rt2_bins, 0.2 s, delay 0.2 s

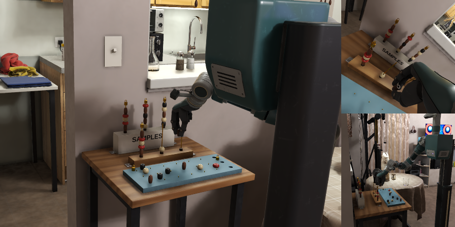R 549 -106 126, 5 0 -100, 100 1 5, 7, tips 15 34 124, 24 57 126, 7 55 125, -10 40 60, -21 40 55. Base. Camera -636 640 574, 83 -49 -26, -50 -86 5

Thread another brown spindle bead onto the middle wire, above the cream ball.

0 144 138 142 128 128 128 255 128 128 128 128 128 128 128 128 128 128 128 128 128 128 128 128 128 128
